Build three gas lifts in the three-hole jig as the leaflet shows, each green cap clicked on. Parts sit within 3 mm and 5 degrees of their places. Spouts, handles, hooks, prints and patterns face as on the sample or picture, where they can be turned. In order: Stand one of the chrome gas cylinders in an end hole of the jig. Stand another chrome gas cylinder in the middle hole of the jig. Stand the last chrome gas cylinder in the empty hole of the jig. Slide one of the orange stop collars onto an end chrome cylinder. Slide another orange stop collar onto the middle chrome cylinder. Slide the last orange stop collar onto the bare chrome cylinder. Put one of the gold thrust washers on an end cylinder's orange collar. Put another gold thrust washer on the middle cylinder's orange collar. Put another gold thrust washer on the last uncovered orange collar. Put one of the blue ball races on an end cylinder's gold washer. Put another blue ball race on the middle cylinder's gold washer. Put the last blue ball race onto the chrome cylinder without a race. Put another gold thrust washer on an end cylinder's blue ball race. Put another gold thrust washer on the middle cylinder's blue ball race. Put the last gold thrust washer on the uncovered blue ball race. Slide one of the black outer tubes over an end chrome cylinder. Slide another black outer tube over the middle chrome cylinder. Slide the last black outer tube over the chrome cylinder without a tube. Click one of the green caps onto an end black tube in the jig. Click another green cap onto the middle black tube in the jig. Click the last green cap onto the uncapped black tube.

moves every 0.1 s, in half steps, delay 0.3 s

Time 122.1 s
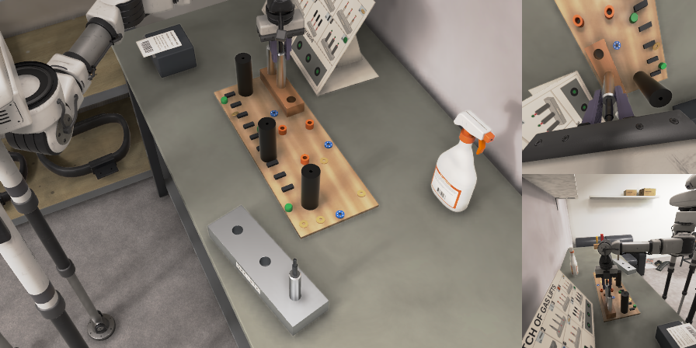C551 R501763563500600500403500477024e412705546

R432474414
R438484405498498500500
R447488397
R458490392
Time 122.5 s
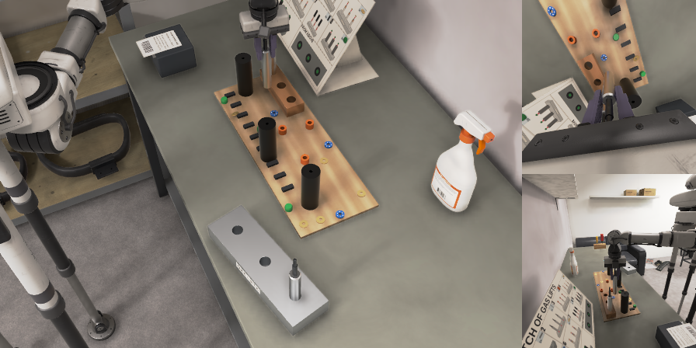C551 R490753552500600501403500477024e401698548

R468490388
R475492387
R481494385
R489496384e535492492
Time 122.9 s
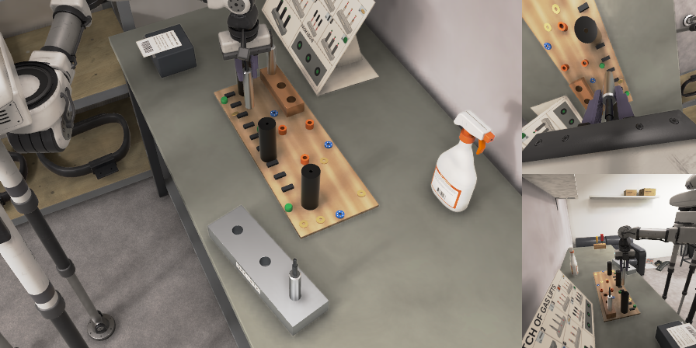C551 R480751530500600501403501476024e391694549

R493496385e547494490
R500496385
R504494387
R508494386
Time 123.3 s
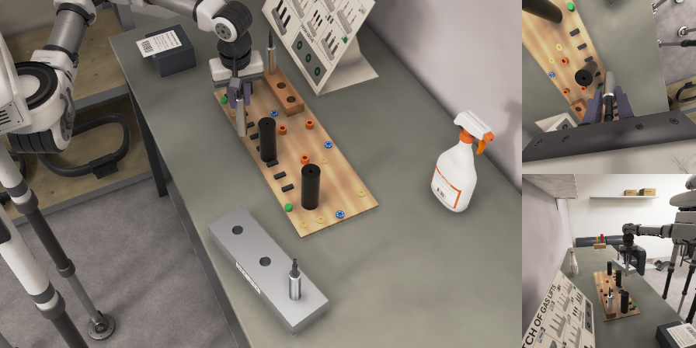C551 R477750503500600500403500476024e398691548

R510496385
R514496386
R517498388
R521498389
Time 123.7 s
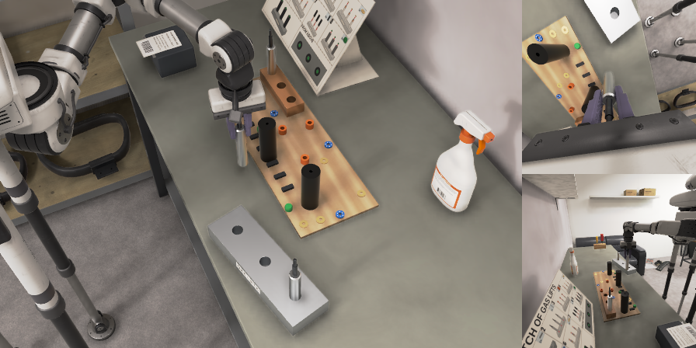C551 R478749478500600500403500476024e414687542

R523500389
R525504388
R525508390
R526512396
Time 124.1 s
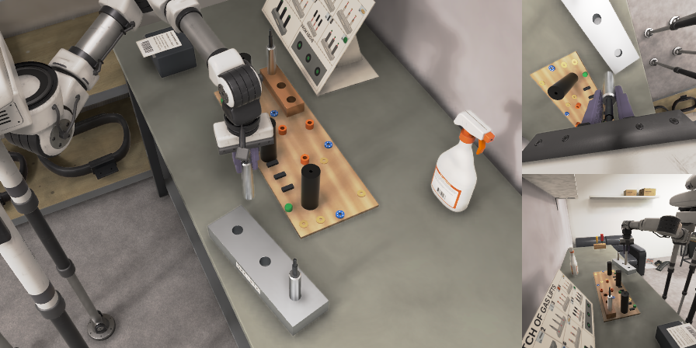C551 R482749457500600500403500476024e428685534

R526518404
R518526433
R508530463
R503520487
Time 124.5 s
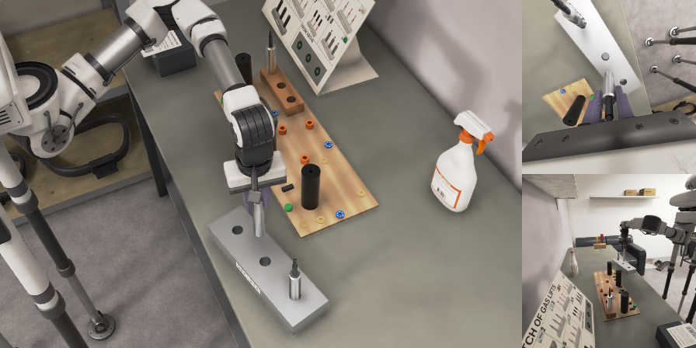C551 R488752431500600500403500476024e450685513

hold
hold
hold
R500498502502500500500
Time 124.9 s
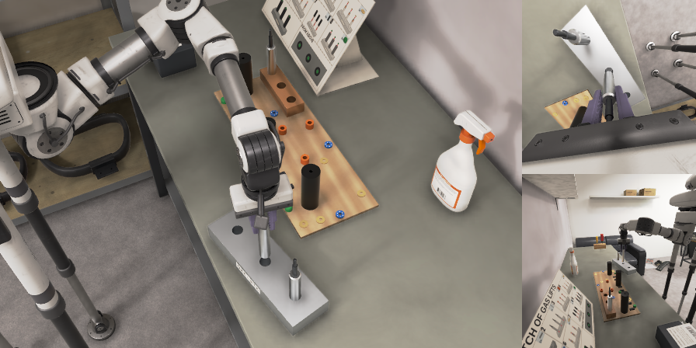C551 R489756426500600500403500476024e454687509

hold
hold
R498514498
R497530495
R499540494
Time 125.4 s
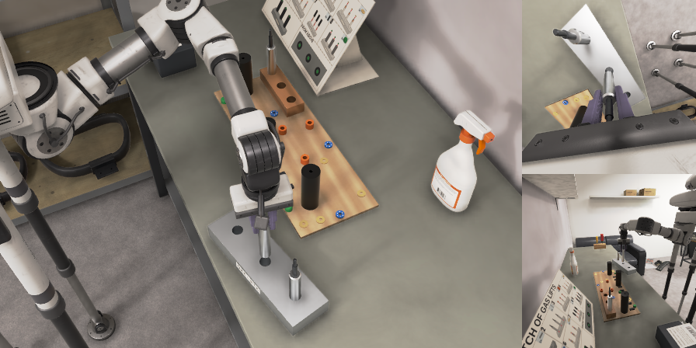C551 R489756426500600500403500476024e454687509

R500542498
R498542500
R500540500
R500530500
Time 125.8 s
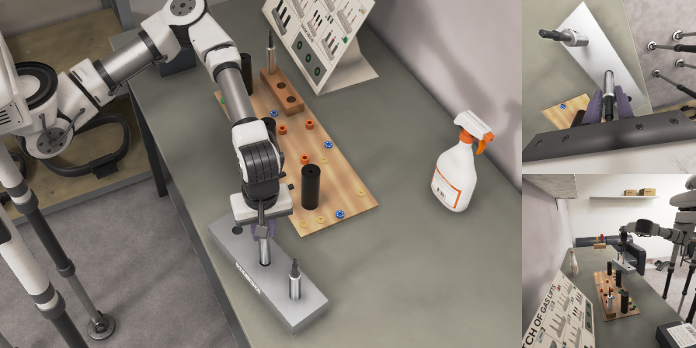C551 R489764426500600500403500476024e455691508

R500518500
hold
hold
R500502500498500500517
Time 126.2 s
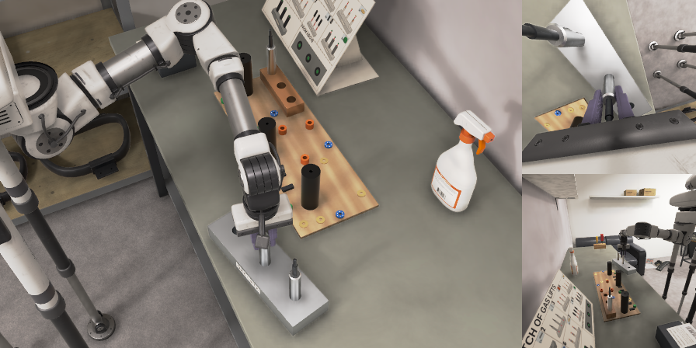C551 R489771426500600500403500476024e456694508

hold
hold
R500502500
hold
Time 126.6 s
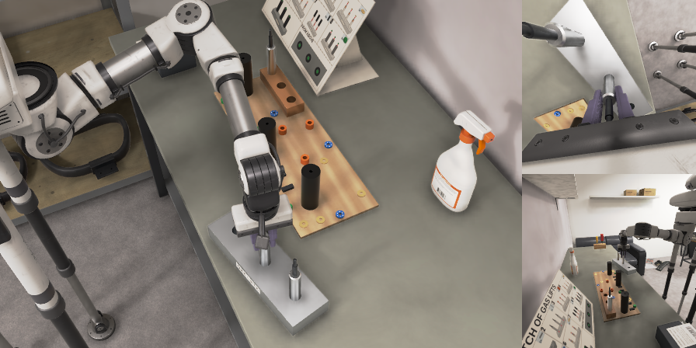C551 R489771426500600500403500476024e456694508

hold
R500496500
R500482500
R500460500
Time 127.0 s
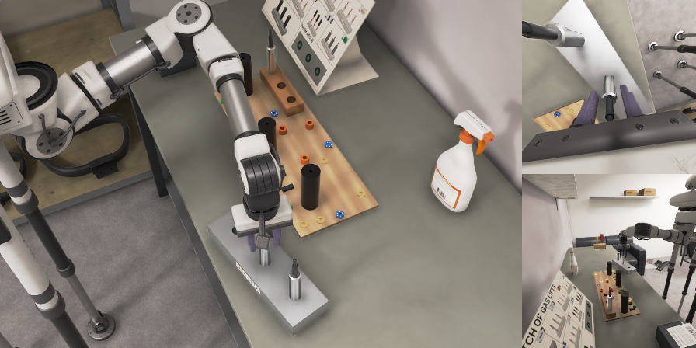C551 R489772426500600500403500476041e456694509

R500430500
R501408504
R500404520
R501414541
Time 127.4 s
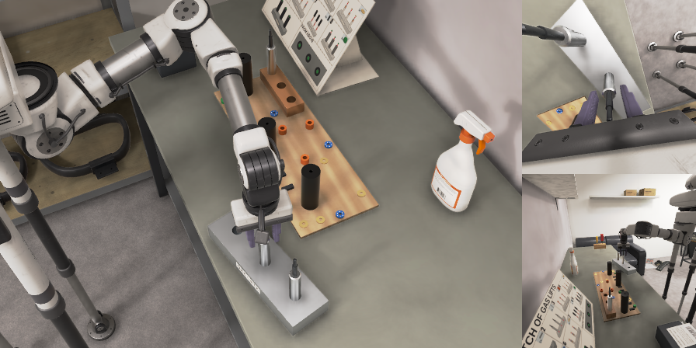C551 R489763426500600499403500476041e455690509

R503436571
R504456595
R505470607
R506478611
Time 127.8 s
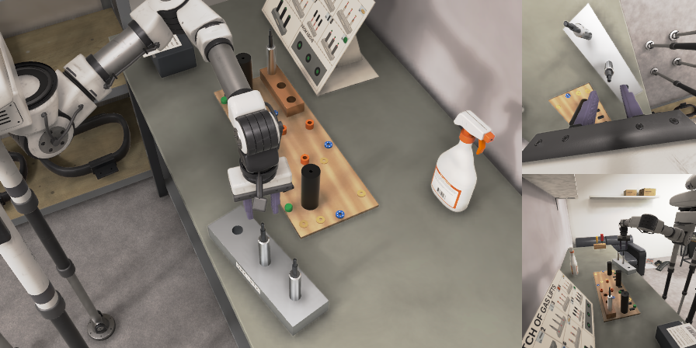C551 R489745434500600499403500477041e447682515

R504486612
R504492614
R504494614
R506496613
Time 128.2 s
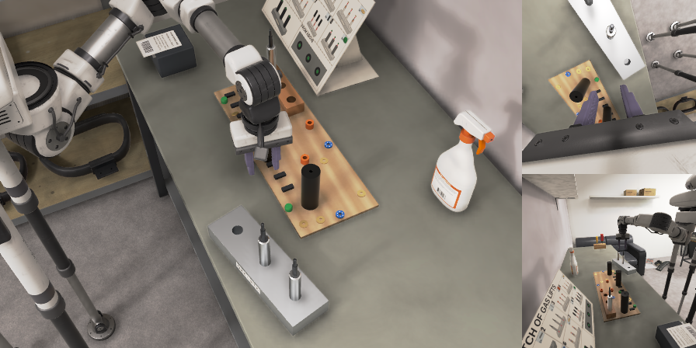C551 R490740458500600499403500476041e433682529

R506498613
R506498613
R504500612
R504500612
